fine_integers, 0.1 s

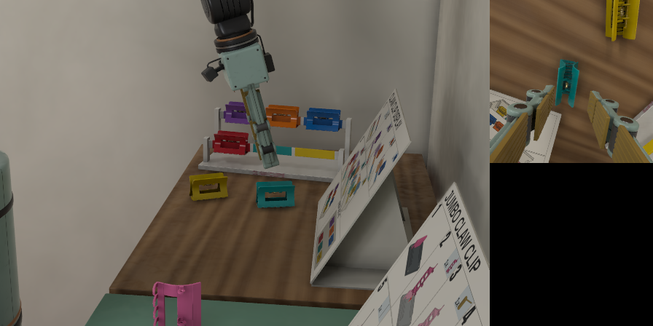R 539 -502 900, 8 -26 -96, 96 27 1, 52. Camera -1140 -656 1386, 95 11 -29, 12 -99 1
53887,-50193,90030,17610,23101,-2311,5235

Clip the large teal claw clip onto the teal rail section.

53127,-50808,89030,17564,23279,-2327,5234
